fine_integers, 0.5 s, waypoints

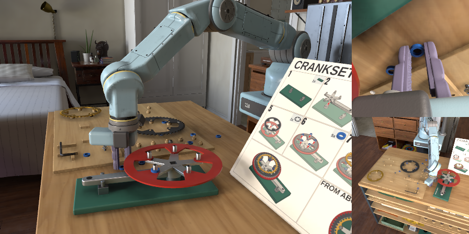R 702 219 843, 0 1 -100, 91 -40 0, 16. Base. Camera 822 866 1156, -34 -89 -29, -93 35 1
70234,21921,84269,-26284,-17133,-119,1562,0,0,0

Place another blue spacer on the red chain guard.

70140,22049,87789,-26213,-17240,-129,912,9,23,-1
